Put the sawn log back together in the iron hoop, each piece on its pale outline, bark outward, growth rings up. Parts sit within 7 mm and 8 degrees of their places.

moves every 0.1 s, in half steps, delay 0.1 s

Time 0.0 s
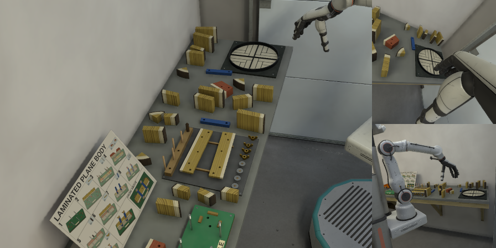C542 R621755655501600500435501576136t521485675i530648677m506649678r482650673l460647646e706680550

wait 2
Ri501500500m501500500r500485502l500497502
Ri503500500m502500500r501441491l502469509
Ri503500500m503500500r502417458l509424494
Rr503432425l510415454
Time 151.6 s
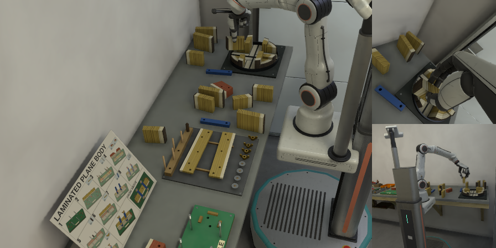C542 R542773713500600498516502599021t521546676i533588678m509588678r486560580l469559572e599682602

R526554570503528498500
R515552541504516499500
R507540517504506499500
R502522503
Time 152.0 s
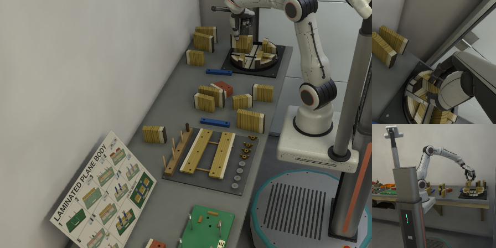C542 R546783726500600499533501595021t521546676i533588678m509588678r486560580l469559572e593686611

R500508500502500499500
hold
hold
hold
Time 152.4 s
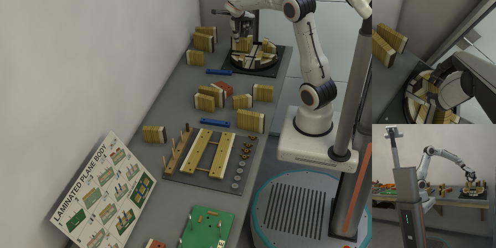C542 R546785727501600500533500594021t521546676i533588678m509588678r486560580l469559572e593686612

hold
R500498497
R499498496
Rm499493497r500501499
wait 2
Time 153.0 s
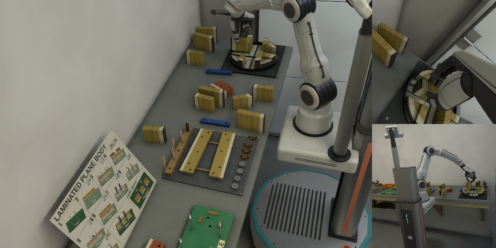C542 R546786726501600500533500595021t521546676i533588678m509588677r486560579l469559572e593686612

R502510496503502500500
R501526494
R499544496
R500554497502500499500
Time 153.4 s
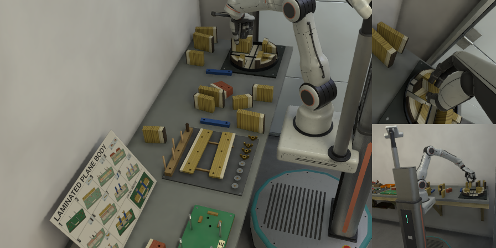C542 R546789726501600501533499594021t521546676i533588678m508588677r486561579l469559572e592687613

R499554496
R496544495
R492530496
R491518494
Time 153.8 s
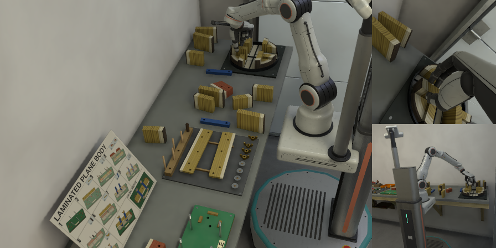C542 R545801726501600501534498594021t521546676i533588678m508588677r486561579l469559572e589689616

R495506494
R499500496
hold
hold
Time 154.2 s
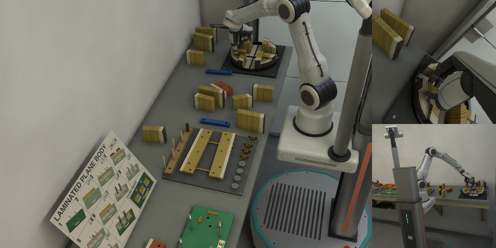C542 R544802725501600501534498594021t521545676i533588678m508588677r486561579l469559572e589689616

Rt501505499i500497499m500497499
Rt501500500i500499500m500499500
Rt500499500i500501500m500501500
Rt500499500i500502500m500502500
Rt500498500i500503500m500503500
Rt500498500i500503500m500503500
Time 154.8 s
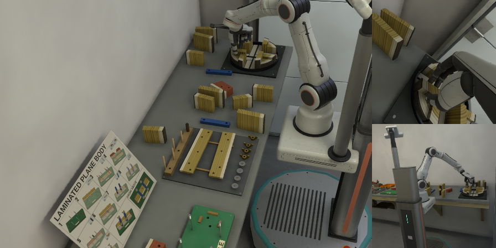C542 R544802725501600501534498594025t521543676i533590678m508590678r486561579l469559572e589689616

Rt500496500i500504500m500504500r500500504l501498504
Rt500496500r500498505l500498504
Ri500502500m500502500r500497510l501497508
Rl500499505
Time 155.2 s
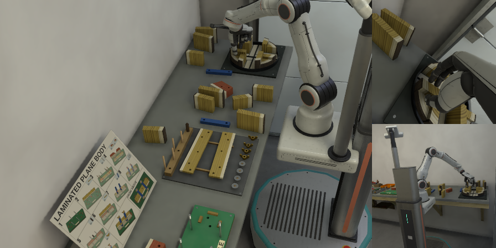C542 R544802725501600501534498594034t521539676i533594678m509594678r486558586l469557577e589689616

Rr500500505l500500504
Rr500500503l501500502
Rm500501500r500500503l501500502
R502496499l501500502
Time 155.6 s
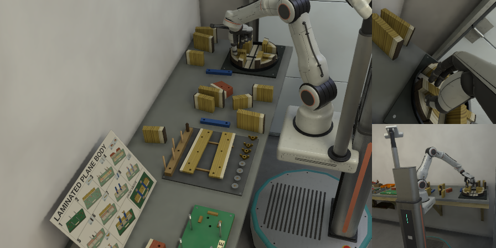C542 R544802725501600501534498594035t521538676i533595678m509595678r486558592l470556582e589689616

R500488497r500500502l500500502
R500476497l500499502
R502460499
R502442499
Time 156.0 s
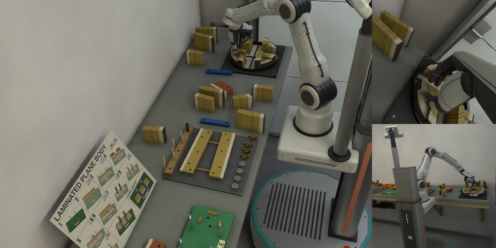C542 R544798725501600501534498594035t521538676i533595678m509595678r486558594l469555584e590688614

R502438499
R500450497
R502470499
hold
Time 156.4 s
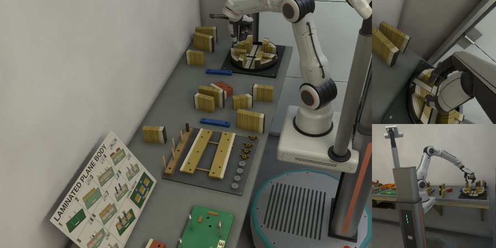C542 R544787725501600502533498594035t521538676i533595678m509595678r486558594l469555585e592686611

hold
hold
R500498497
B498503500
B491512500
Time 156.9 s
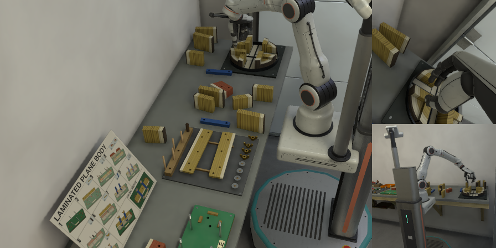C542 R544787725501600501534498594035t521538676i533595678m509595678r486558594l469555585e592686611

B482524500
B474535500
B469543500
B466547500
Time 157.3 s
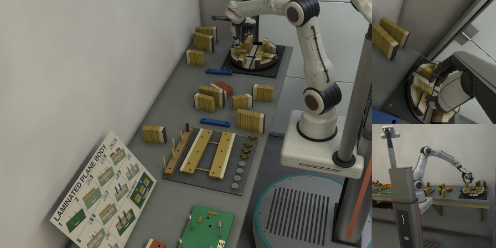C542 R548787711501600501534499594035t521538676i533595678m509595678r486558594l469555585e597686595

B467546500
B472546495
B474542494
B477530504
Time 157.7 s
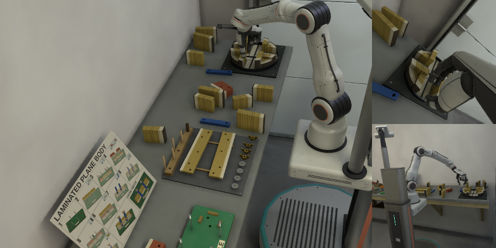C542 R554789697502600500534499594035t521538676i533595678m509596678r486558594l469555585e604685577

B487514504
hold
hold
hold
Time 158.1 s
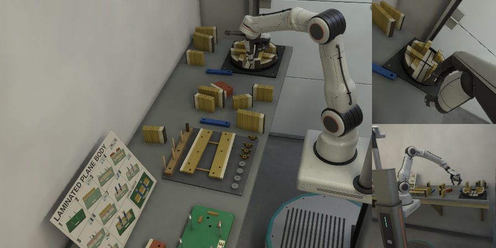C542 R559787679501600501533498594035t521538676i533595678m509596678r486558594l469555585e610684560

hold
hold
hold
hold
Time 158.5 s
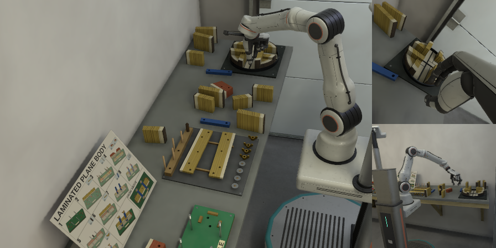C542 R558787681501600501533498594035t521538676i533595678m509596678r486558594l469555585e609684563

hold
hold
R499502478500496500500 B499501500
R495504462500492500500
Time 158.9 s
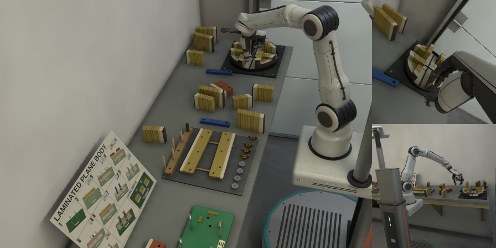C542 R555787687501600501534498594035t521538676i533595678m509596678r486558594l469555585e606684568

R488504439500488500500
R484504420500484500500
R479504406500480500500
R477504400498478501500
